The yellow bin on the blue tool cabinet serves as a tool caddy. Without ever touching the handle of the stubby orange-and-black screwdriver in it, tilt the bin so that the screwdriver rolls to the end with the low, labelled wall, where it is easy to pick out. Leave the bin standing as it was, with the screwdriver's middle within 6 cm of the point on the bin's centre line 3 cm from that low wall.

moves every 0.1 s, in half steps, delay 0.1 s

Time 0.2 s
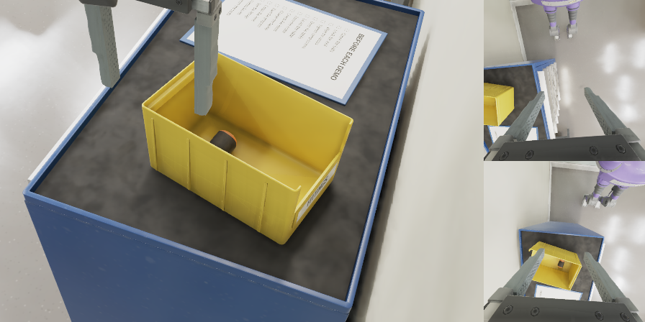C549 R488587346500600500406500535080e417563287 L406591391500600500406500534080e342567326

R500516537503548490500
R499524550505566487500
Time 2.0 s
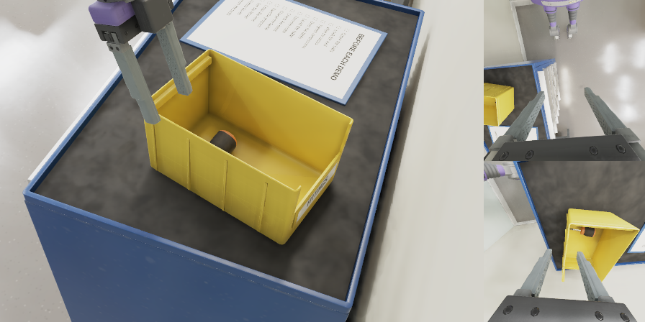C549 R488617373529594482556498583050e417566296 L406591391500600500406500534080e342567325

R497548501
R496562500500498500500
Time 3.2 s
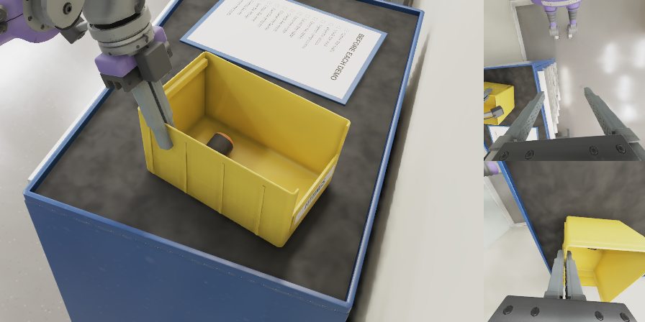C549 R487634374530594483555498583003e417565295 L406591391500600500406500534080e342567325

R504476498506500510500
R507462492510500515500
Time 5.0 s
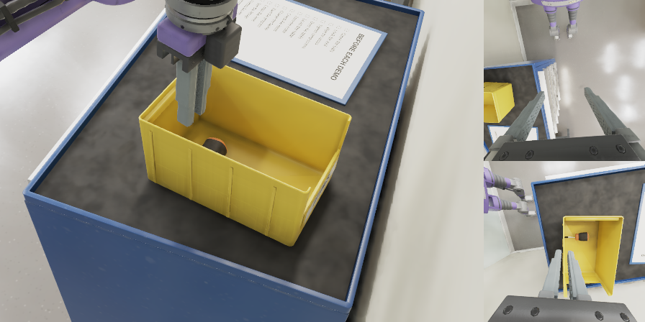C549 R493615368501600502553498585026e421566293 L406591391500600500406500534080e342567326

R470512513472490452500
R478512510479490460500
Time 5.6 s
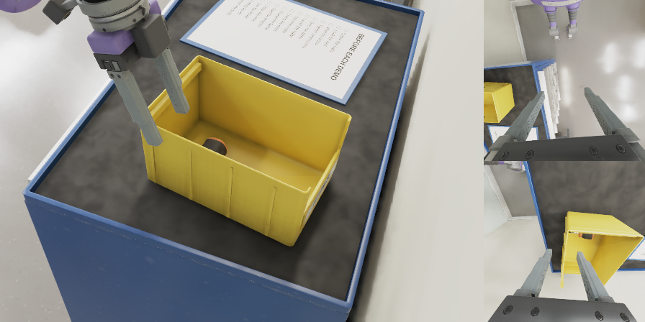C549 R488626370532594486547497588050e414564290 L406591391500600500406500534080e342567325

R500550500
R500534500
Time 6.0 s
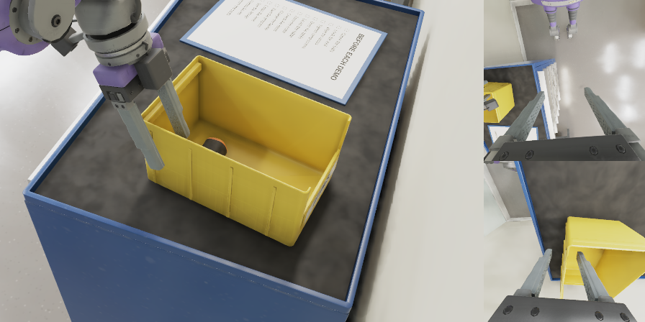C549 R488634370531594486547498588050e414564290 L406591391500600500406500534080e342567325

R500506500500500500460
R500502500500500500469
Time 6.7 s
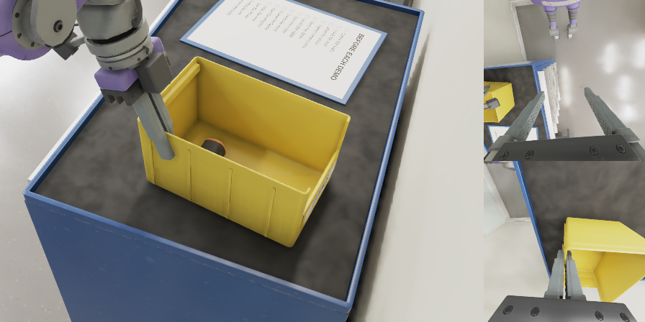C549 R488635370531594486546498589003e414564290 L406591391500600500406500534080e342567325

R501486498501500505500
R505474496506500510500
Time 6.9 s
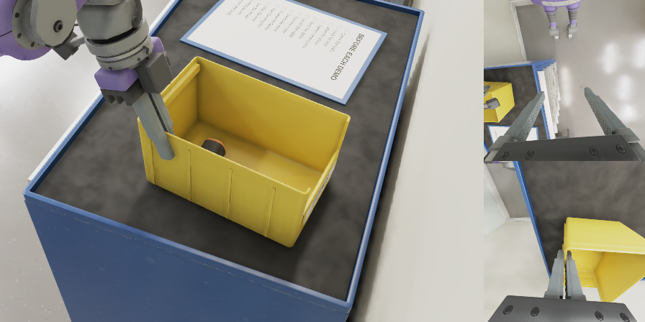C549 R488634370530595486546498589003e415564290 L406591392500600500406500534080e342567325

R510462494510500515500
R511456493511500520500
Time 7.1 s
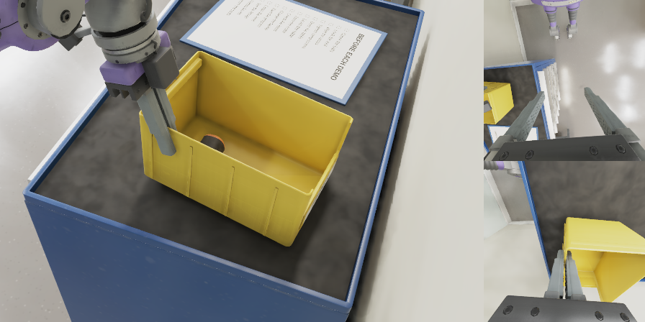C549 R489631369525596489546498589003e415564290 L406591392500600500406500534080e342567326

R517452491512502523500
R520452489514502524500
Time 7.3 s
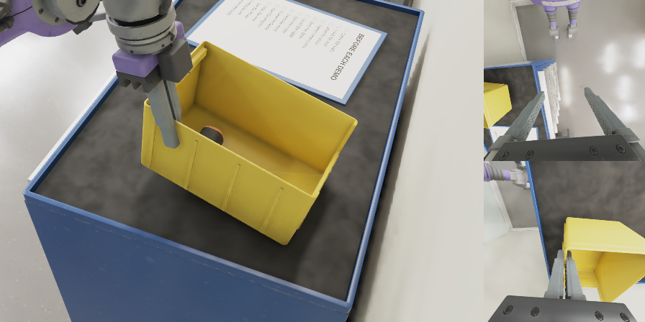C549 R491625368513599494547499588003e417564291 L406591391500600500406500534080e342567325

R523456488517500523500
R524460486515500522500
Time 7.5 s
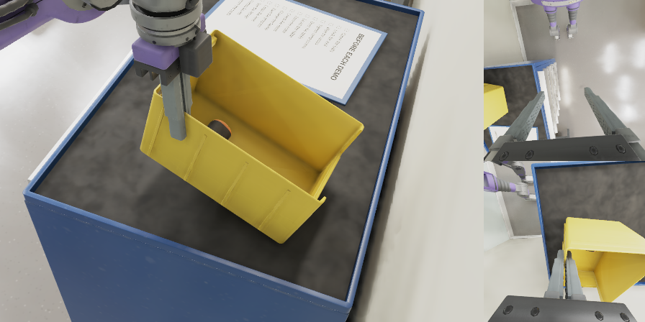C549 R492621367504600499547499588003e419565292 L406591392500600500406500534080e342567325

R524466486513502521500
R523470488511502520500
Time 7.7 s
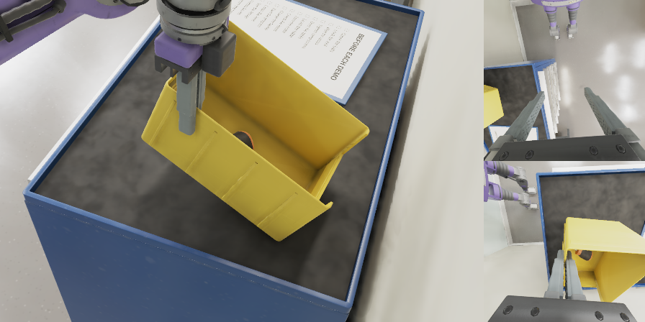C549 R495617366495600504547499588003e422566293 L406591391500600500406500534080e342567325

R521474487511500518500
R519478488510500515500
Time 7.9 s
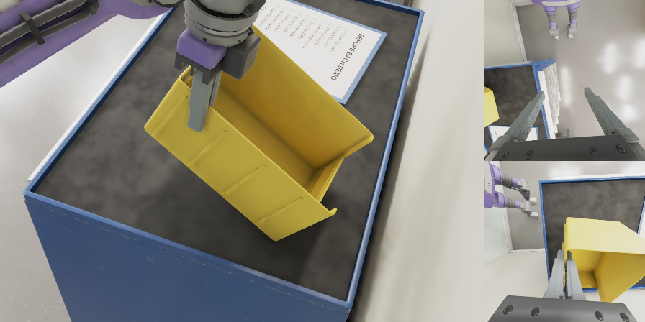C549 R498613364484598509547499588003e428568295 L406591392500600500406500534080e342567325

R517484491509502512500
R514486492507502508500
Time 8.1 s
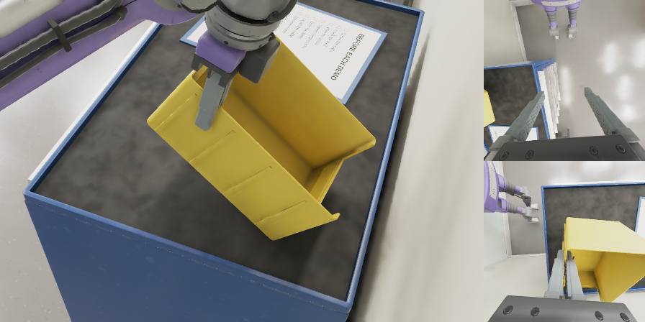C549 R499612363480597512547499588003e430569295 L406591391500600500406500534080e342567325

R510492494504500505500
R503496499503500499500
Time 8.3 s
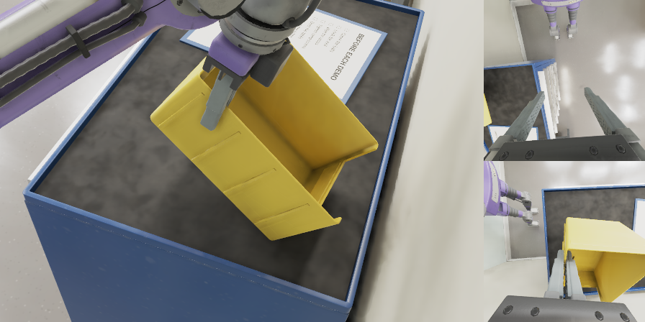C549 R501611362476596514548499588003e433570296 L406591391500600500406500534080e342567325

hold
hold
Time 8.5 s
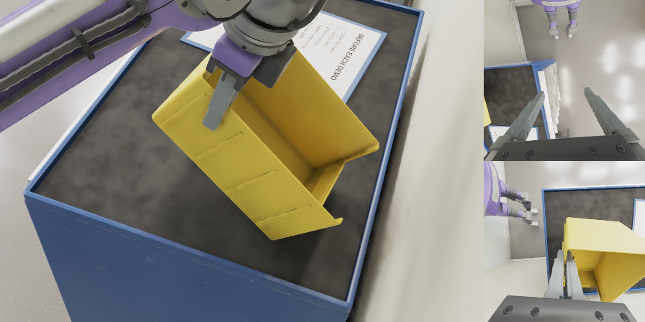C549 R501611362476596515548498588003e433570296 L406591392500600500406500534080e342567326

R493502505498500492500
R485510510495502485500
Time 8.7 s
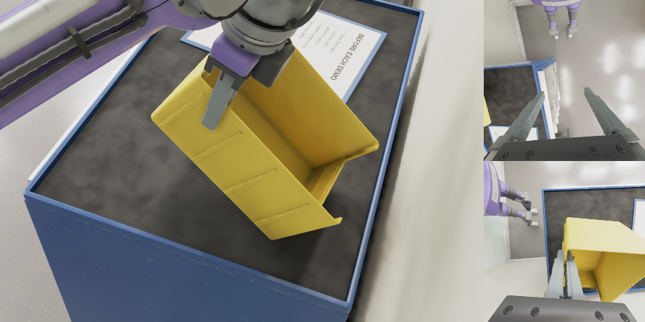C549 R501611363479597513548498588003e431569295 L406591391500600500406500534080e342567325

R476518518491504479500
R470526524488504472500
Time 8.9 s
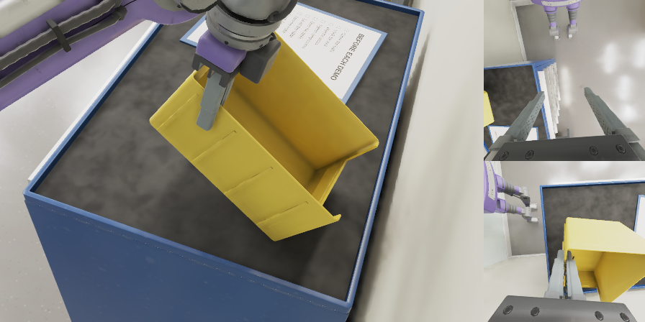C549 R498614365486599510549498587003e427568295 L406591391500600500406500534080e342567326

R471532527486504471500
R472534528486506471500
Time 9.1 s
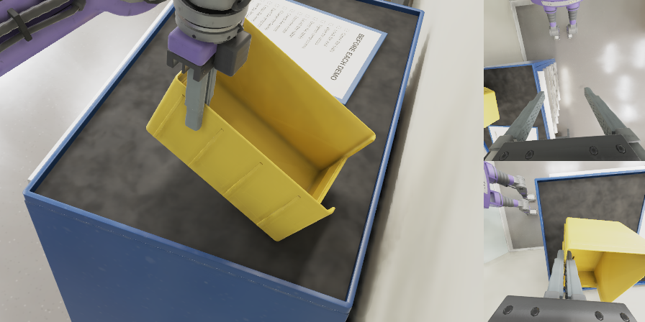C549 R495618367498600503551498586003e423566294 L406591391500600500406500534080e342567326

R478536527486506471500
R481536526486506471500
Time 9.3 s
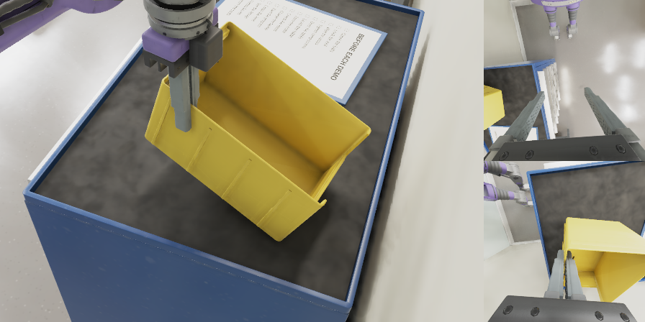C549 R493621370506600499553498585003e421566293 L406591391500600500406500534080e342567325

R484536521487504474500
R488534516488502477500
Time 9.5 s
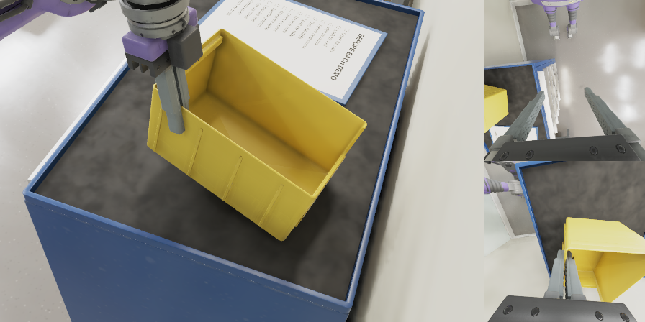C549 R490626373518598491555497584003e418565294 L406591392500600500406500534080e342567325

R491532511489502482500
R493530508492500486500
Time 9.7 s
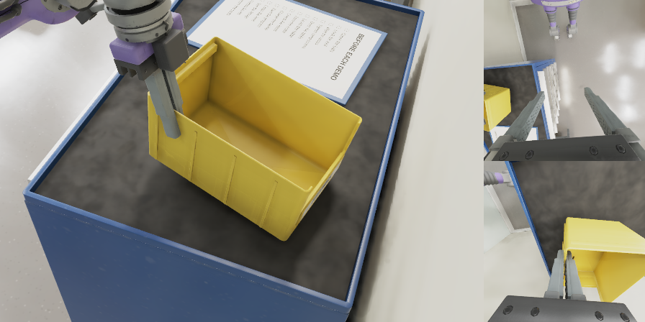C549 R490629374524596487555498583003e418565295 L406591392500600500406500534080e342567325

R496524502495498488500
R497514501498500492500
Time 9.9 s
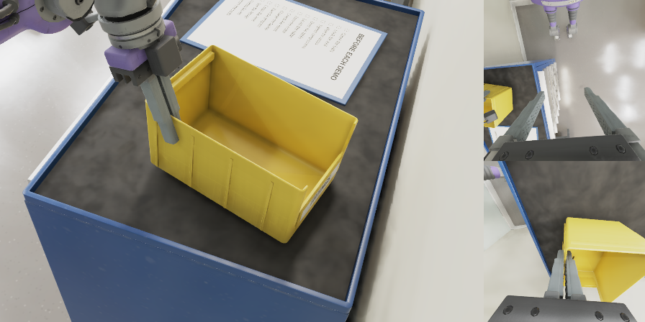C549 R489633375528595484555498584003e417566296 L406591392500600500406500534080e342567325

R499504502499500495500
R499500502
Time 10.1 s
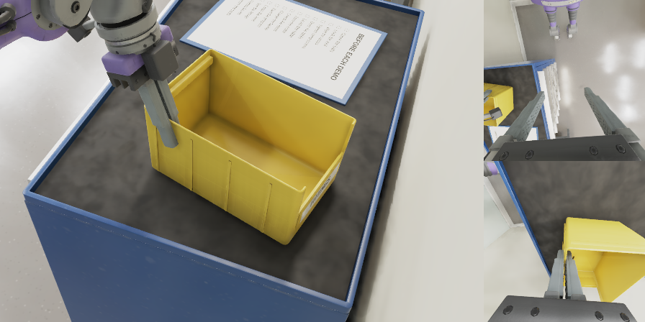C549 R489634375529594484555497583003e417566296 L406591391500600500406500534080e342567325

R500498500
hold
R500498500500500500540
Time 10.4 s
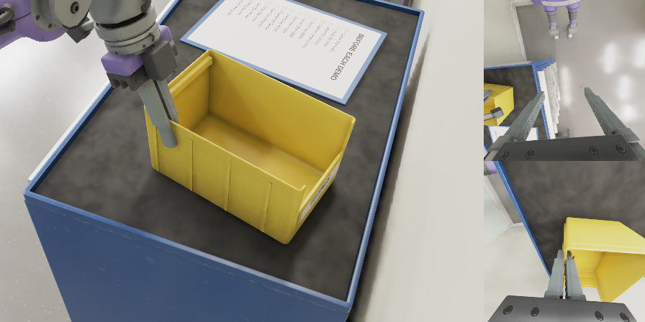C549 R489634375530594483555497584003e417566296 L406591392500600500406500534080e342567325

R500496500500500500540
R500494500498500499540
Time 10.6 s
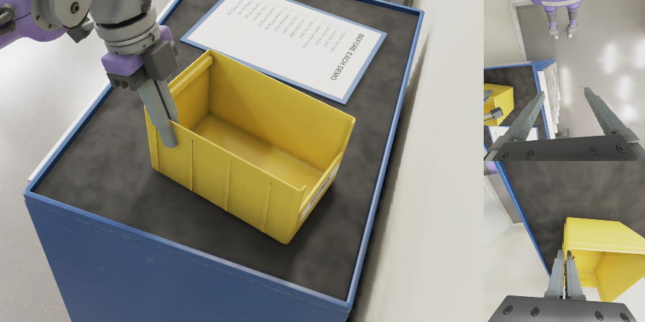C549 R489634375530594483555498584003e417566296 L406591391500600500406500534080e342567325

R500486500498500499540
R500472500500500500540
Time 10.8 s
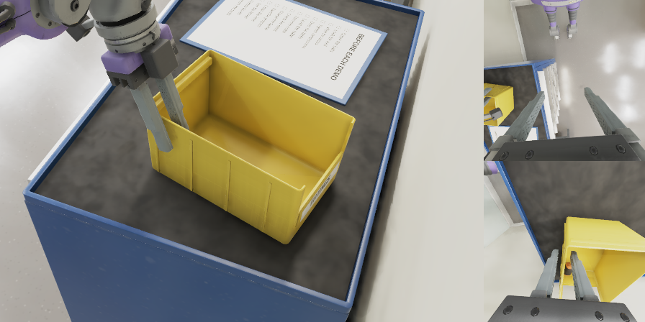C549 R489634375530594483555498584031e417566296 L406591391500600500406500534080e342567325

R497442498500500500534
R492416493
